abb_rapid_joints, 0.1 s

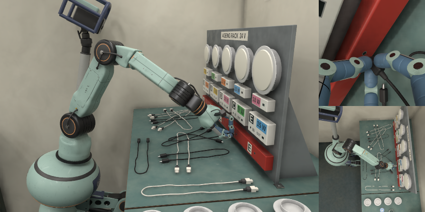R joints 29 13 96 -113 -28 -79, 630 -222 868, 74 1 -67, -67 0 -74, 6, tips 0 -8 142, 11 5 144, -11 5 144. Torso joints 24. Base. Camera 319 -1088 1252, 4 96 -29, 100 -6 -4
MoveAbsJ [29.0,13.0,96.4,-113.0,-28.1,-78.9], vmax, fine, tool0;
g_MoveTo 6.2;
Set_thumb [0.0,-8.4,142.2];
Set_index [11.3,5.1,143.5];
Set_middle [-11.4,5.2,143.7];
Set_torso [24.5];
Set_base [0.0,0.0,0.0];

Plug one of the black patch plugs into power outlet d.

MoveAbsJ [28.9,13.5,95.7,-113.4,-28.3,-78.2], vmax, fine, tool0;
g_MoveTo 5.8;
Set_thumb [0.0,-8.2,141.8];
Set_index [-12.7,1.1,129.5];
Set_middle [13.0,1.8,130.0];
Set_base [0.0,-0.1,0.0];
